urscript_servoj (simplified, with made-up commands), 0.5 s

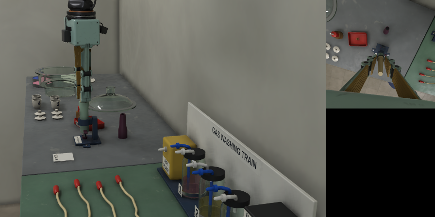R joints 41 41 113 0 25 -142, 560 -466 171, 0 0 -100, -98 -19 0, 33. Torso joints 226. Camera -846 -320 526, 92 -27 -28, -28 -96 2
servoj([0.7226, 0.7189, 1.9770, 0.0060, 0.4434, -2.4870])
rq_move(206)
set_torso([0.226])

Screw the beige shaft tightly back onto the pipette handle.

rq_move(254)
